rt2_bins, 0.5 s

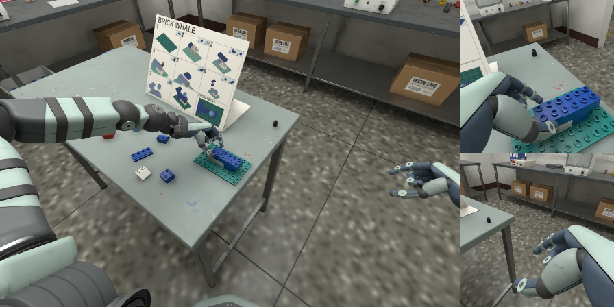R 469 -228 953, 9 71 -70, 99 -12 1, 28, tips 12 11 104, 13 67 106, 5 37 62, -8 34 55. L 517 199 854, -17 -60 -78, -96 29 -1, 20, tips 13 -17 104, 13 -61 105, 5 -37 56, -9 -35 50. Base. Camera 127 25 1331, 62 21 -76, 32 -95 0

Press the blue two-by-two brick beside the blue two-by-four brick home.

0 128 128 128 128 128 128 166 128 128 128 128 128 128 128 128 128 128 128 128 109 131 132 128 128 128 167 128 132 128 128 124 128 128 128 132 128 129 132 128 128 128
